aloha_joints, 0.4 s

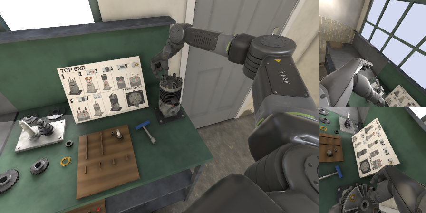R joints 97 56 -101 67 107 -58 -23, 572 -394 1052, -11 -6 -99, 86 50 -13, 11, tips 12 27 125, 15 64 126, 6 43 74, -10 41 65, -22 40 59. L joints 76 117 -16 132 103 -65 107, 283 349 1432, 71 -55 -44, -63 -78 -3, 96, tips 15 12 123, 21 -106 124, 4 -106 125, -13 -107 122, -28 -104 102. Torso joints 379. Base. Head -34 45. Camera 59 -47 1473, 58 -39 -71, -55 -83 0
[1.318, 2.048, -0.288, 2.302, 1.797, -1.136, 1.866, 1.00, 0.015, 0.012, 0.123, 0.021, -0.106, 0.124, 0.004, -0.106, 0.125, -0.013, -0.107, 0.122, -0.028, -0.104, 0.102, 1.684, 0.974, -1.765, 1.173, 1.862, -1.015, -0.397, 0.12, 0.012, 0.027, 0.125, 0.015, 0.064, 0.126, 0.006, 0.043, 0.074, -0.010, 0.041, 0.065, -0.022, 0.040, 0.059, 0.379, 0.000, 0.000, 0.000, -0.587, 0.791]

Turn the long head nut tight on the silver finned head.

[1.305, 2.045, -0.269, 2.296, 1.799, -1.141, 1.868, 1.00, 0.015, 0.012, 0.123, 0.021, -0.106, 0.124, 0.004, -0.106, 0.125, -0.013, -0.107, 0.122, -0.028, -0.104, 0.102, 1.702, 0.967, -1.791, 1.071, 1.935, -1.038, -0.505, 0.08, 0.015, 0.030, 0.125, 0.015, 0.063, 0.125, 0.007, 0.044, 0.074, -0.010, 0.041, 0.065, -0.022, 0.040, 0.059, 0.377, 0.000, 0.000, 0.002, -0.586, 0.791]
